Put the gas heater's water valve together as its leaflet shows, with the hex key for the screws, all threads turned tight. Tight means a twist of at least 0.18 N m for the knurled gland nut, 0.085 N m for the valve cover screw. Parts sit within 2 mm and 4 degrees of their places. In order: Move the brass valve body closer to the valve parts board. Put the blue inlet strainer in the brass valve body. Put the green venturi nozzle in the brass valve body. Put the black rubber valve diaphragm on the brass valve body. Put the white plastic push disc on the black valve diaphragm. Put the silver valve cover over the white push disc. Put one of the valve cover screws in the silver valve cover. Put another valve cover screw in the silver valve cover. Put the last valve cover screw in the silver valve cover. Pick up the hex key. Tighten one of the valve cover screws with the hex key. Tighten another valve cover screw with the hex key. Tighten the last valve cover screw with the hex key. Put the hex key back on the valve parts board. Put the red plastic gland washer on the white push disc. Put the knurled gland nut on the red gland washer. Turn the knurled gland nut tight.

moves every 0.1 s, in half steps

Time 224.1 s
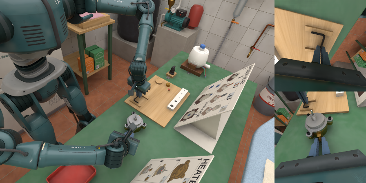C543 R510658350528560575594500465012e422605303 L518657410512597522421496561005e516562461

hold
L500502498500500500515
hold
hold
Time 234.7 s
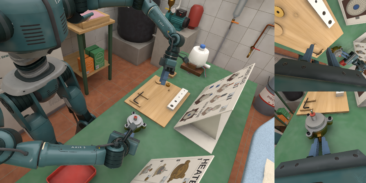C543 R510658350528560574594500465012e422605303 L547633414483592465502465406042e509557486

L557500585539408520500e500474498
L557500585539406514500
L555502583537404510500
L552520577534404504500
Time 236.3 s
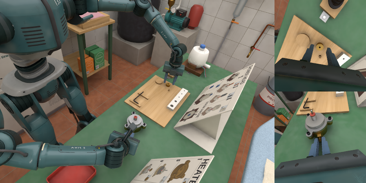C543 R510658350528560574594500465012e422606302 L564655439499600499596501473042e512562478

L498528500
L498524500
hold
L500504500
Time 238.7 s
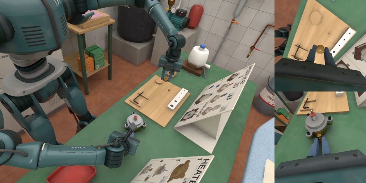C543 R510658350528560574594500465012e422605303 L550636419499600500594501465026e512551477

L434500401500508500500
L434502401500508502500
L436500401500508502500
L435500403500508500500
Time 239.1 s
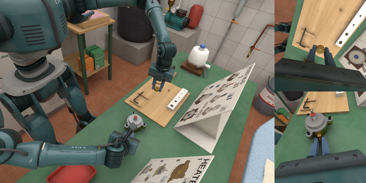C543 R510658350528560574594500465012e422605303 L536636399498600500591502459026e515550464

L436498401498510500500
L437500403498510500500
L437500403500508500500
L439502407500506500500e493502414
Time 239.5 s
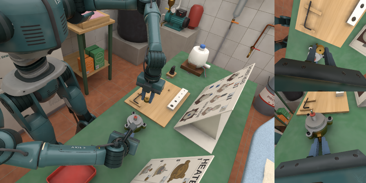C543 R510658350528560574594500465012e422605303 L522636379499600500588501453026e515550447

L445506417500506500500e490504420
L454514432498506500500e488508435
L472528458
L489538481
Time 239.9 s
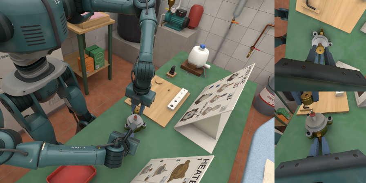C543 R510658350528560574594500465012e422605303 L512639365498600500587501450026e513552433

L498528496500500500500
L500510500
hold
hold
L500504500
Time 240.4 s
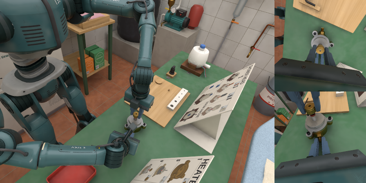C543 R510658350528560574594500465012e422605303 L512642364498600500587502450026e513554432

L500508498
L500512498
L500510500
hold
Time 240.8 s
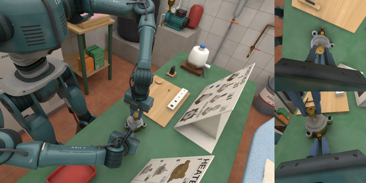C543 R510658350528560574594500465012e422605303 L512644364498600500587502450026e513555431

L500502500
hold
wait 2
L500502502
L500504500
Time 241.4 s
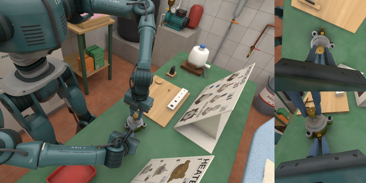C543 R510658350528560574594500465012e422605303 L512645364498600500587501450026e513556431

L500506500
L500504500
hold
hold
L500500500500546500500
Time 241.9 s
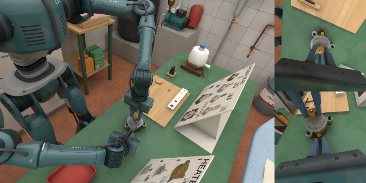C543 R510658350528560574594500465012e422605303 L512646364498600500587502450026e513556431

L500500500500592500500
L500500500500612500500
L500500500500614500500
L500500500500616500500
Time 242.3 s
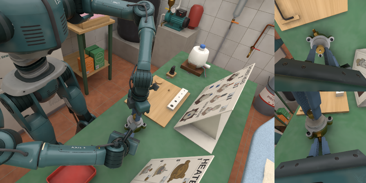C543 R510658350528560574594500465012e422605303 L512646364498600500531501405026e513558432

L500500500500614500500
L500502500500614500500
L500502500500614500500e500500502
L500502500500614500500
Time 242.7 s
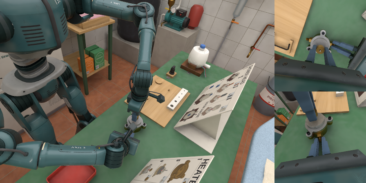C543 R510658350528560574594500465012e422605303 L512646364498600500451499413026e513559432

L500502500500616500500
L500502500500616500500
L498502500500614500500
L498502500500614500500
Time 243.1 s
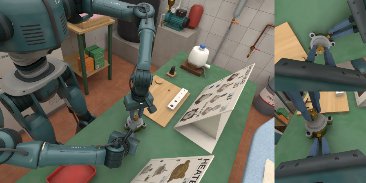C543 R510658350528560574594500465012e422605303 L512646364498600500402498478026e513560433

L498502500500614500500
L498502500500616500500
L498502500500616500500
L498502500500614500500e500498500
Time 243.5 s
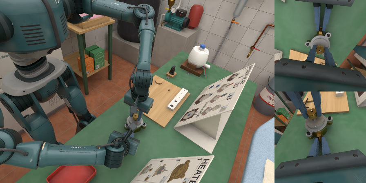C543 R510658350528560574594500465012e422605303 L512646364498600500418499558026e513561434

L500502500500614500500
L500502500500616500500
L500502502500616500500
L500502502500614500500
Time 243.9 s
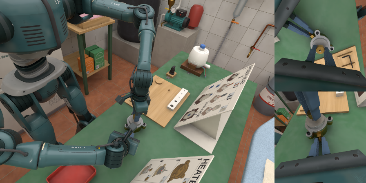C543 R510658350528560574594500465012e422605303 L512646364498600500488500599026e513561434

L500502502500614500500
L500502502500614500500
L500502500500614500500
L500502500500614500500e500500498
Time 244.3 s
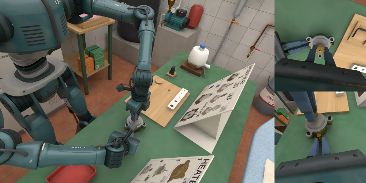C543 R510658350528560574594500465012e422605303 L512646364498600500565501576026e513562434

L500502500500608500500
L500502500500570500500
hold
L500502500500504500500
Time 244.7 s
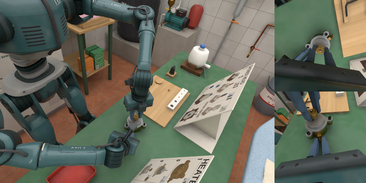C543 R510658350528560574594500465012e422606302 L512646364498600500594502534026e513562434

hold
L500502500500500500510
L500502500500500500508
hold
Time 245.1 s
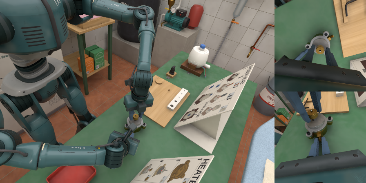C543 R510658350528560574594500465012e422606302 L512646364498600500594502533034e513563434

hold
L500498500500492500500
L500498500500452500500
L500500500500410500500
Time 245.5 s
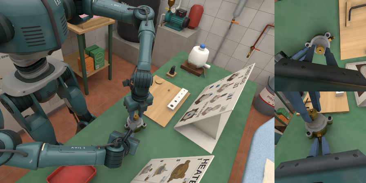C543 R510658350528560574594500465012e422606302 L512646364498600500584502554034e513562434

L500500500500390500500
L500500500500384500500e500494498
L500500500500384500500
L498500500500384500500
